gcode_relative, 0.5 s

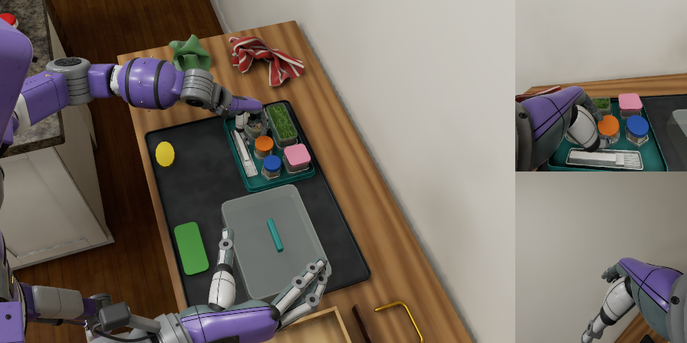R 461 -208 1378, 64 75 -13, 76 -64 7, 96, tips 15 -12 123, 21 106 124, 4 106 125, -13 107 122. L 611 259 946, 14 -36 -92, -93 -36 0, 19, tips 15 -23 124, 15 -70 125, 6 -44 75, -10 -40 66. Base. Camera 361 -394 1897, 20 49 -85, 95 -32 4

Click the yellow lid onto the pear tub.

T2 G91 G1 X-105.1 Y30.9 Z-7.6 A-3.4 B-0.9 C-12.8 S39.3
T2 M100 (thumb) 0.0 7.2 0.1
T2 M100 (index) 0.1 -6.5 0.1
